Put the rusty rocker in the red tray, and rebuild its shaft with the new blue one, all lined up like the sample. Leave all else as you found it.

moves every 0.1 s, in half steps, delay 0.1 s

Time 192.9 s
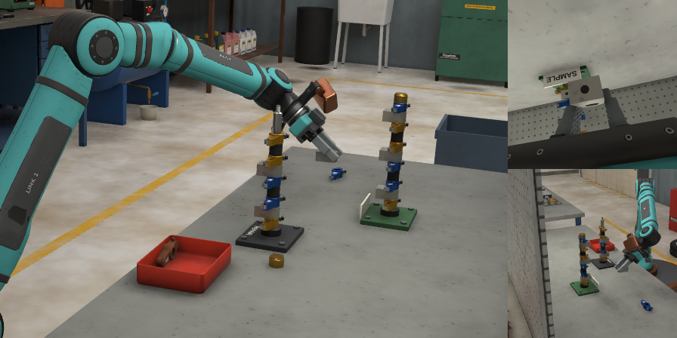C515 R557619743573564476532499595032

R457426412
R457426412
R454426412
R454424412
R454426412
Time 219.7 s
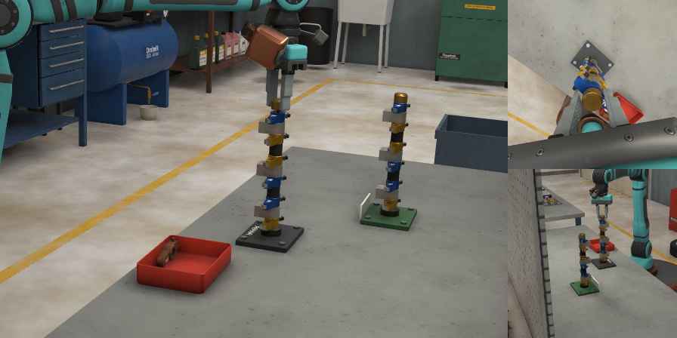C515 R517577672500600500557500418041

R496496499501414498500
R496496499501384498500
R497496500499378498500
R497498499499376498500
R497498499500376500500
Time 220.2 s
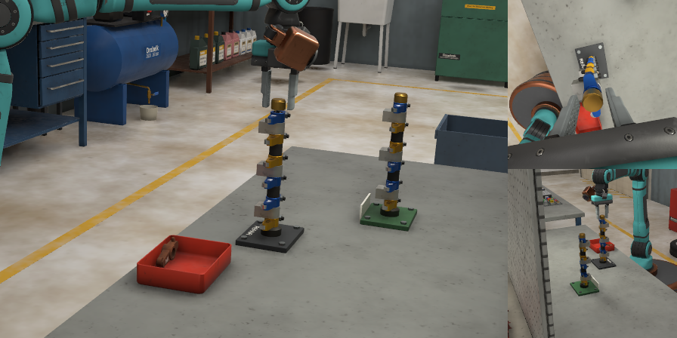C515 R517577672500600500598500479041

R496496498500376500500
R498496500500376500500
R496496499501376498500
R498498499501376498500
R496498499501378498500
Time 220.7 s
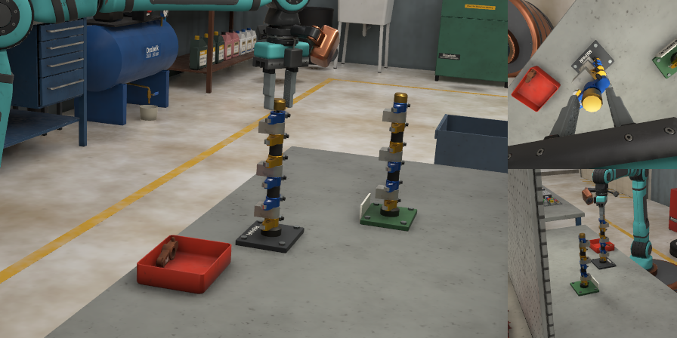C515 R517577672500600500569500572041

R497498500500378500500
R497496499500376500500
R498496501500376500500
R498496500500376500500
R496498499500376500500
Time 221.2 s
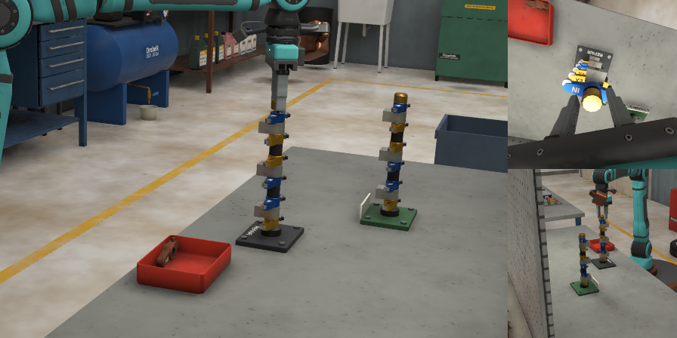C515 R517577672500600500476500597041

R496498499500376500500
R496498500500376500500
R497496500501378501500
R497496500501378502500
R497496499500376500500
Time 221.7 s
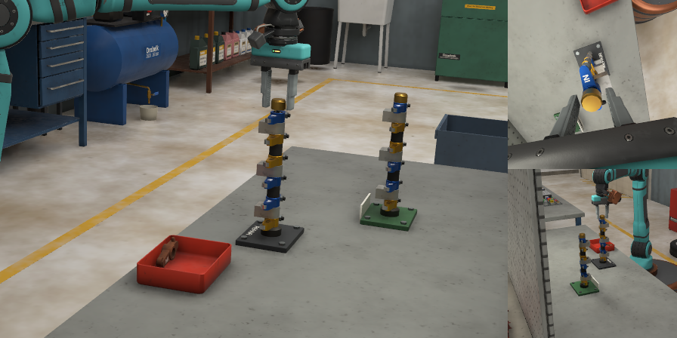C515 R517577672500600500405500531041

R498498498500376500500
R498498500500376500500
R498498500500376500500
R498496499498376499500
R496496499498378499500
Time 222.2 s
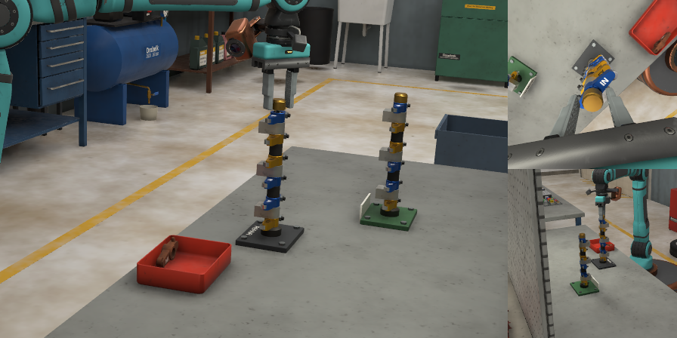C515 R517577672500600501423501436041

R497496500499378501500
R497498499498382501500
R497498499500410500500
R496498501500442500500
R496496500500474500500
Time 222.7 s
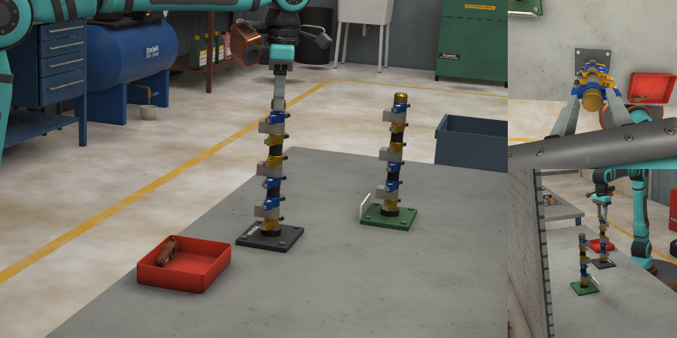C515 R517577672500600500500500400041

hold
hold
R498498500500500498460
hold
hold
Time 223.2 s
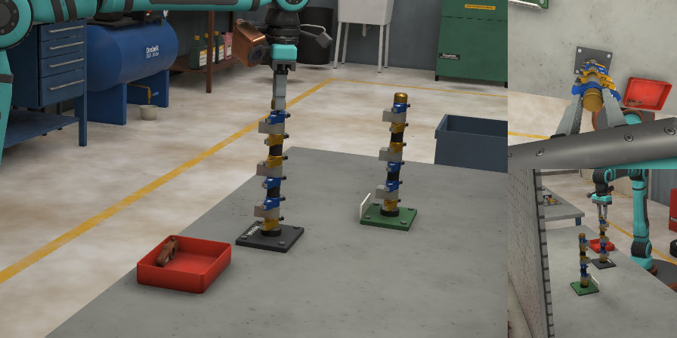C515 R517577672500600500508500400028

hold
R496496500500508500500
R496496500500544500500
R496496500500586500500
R496496500500614500500
R496496501500622500500
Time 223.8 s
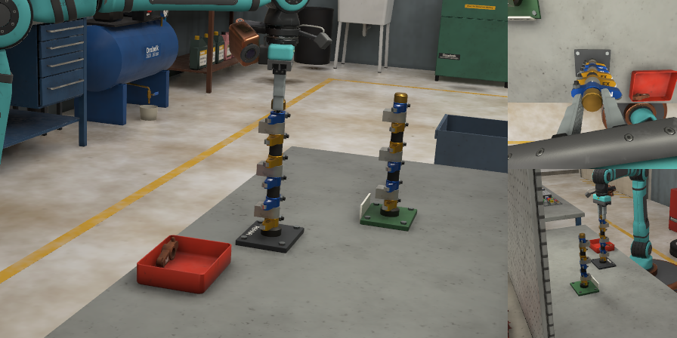C515 R517577672500600500482500402028

R496496500500624500500
R497496499500624500500
R497496500500624500500
R497496501500624500500
R497496501500624500500
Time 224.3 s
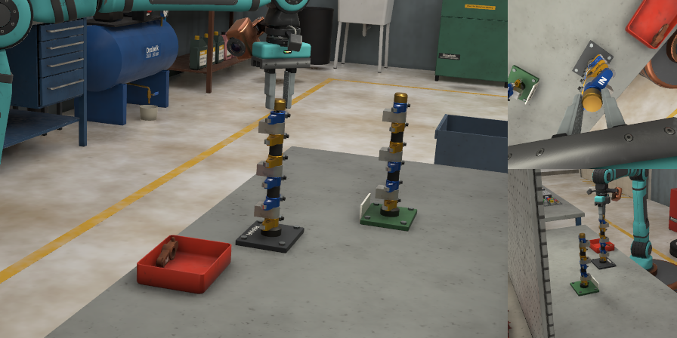C515 R517577672500600500407500462028

R496496499500624500500
R496496500500624500500
R496496501500624500500
R496496502500624500500
R497496500500622500500
